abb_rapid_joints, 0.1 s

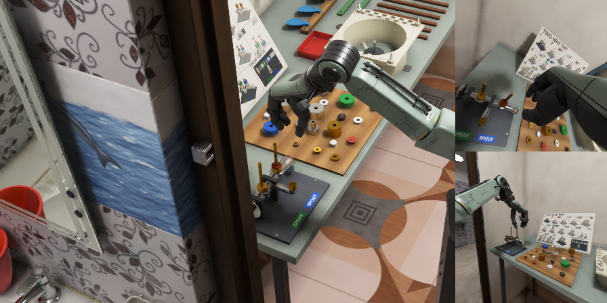R joints -77 2 124 -14 -90 19, 218 453 176, 0 1 -100, 60 80 0, 29, tips 19 32 149, 31 80 150, 8 80 150, -13 48 80. Torso joints 789. Camera -1084 283 1347, 71 18 -68, 15 -98 -10
MoveAbsJ [-76.6,1.5,123.6,-13.5,-90.0,19.2], vmax, fine, tool0;
g_MoveTo 29.4;
Set_thumb [19.3,31.7,148.7];
Set_index [30.7,80.3,149.7];
Set_middle [8.0,80.1,149.6];
Set_ring [-13.2,48.4,80.1];
Set_torso [788.7];

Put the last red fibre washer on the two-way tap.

MoveAbsJ [-75.5,-0.3,123.2,-17.9,-90.1,25.3], vmax, fine, tool0;
g_MoveTo 29.8;
Set_thumb [19.3,31.8,148.7];
Set_middle [8.1,79.8,150.1];
Set_ring [-13.2,48.4,80.2];
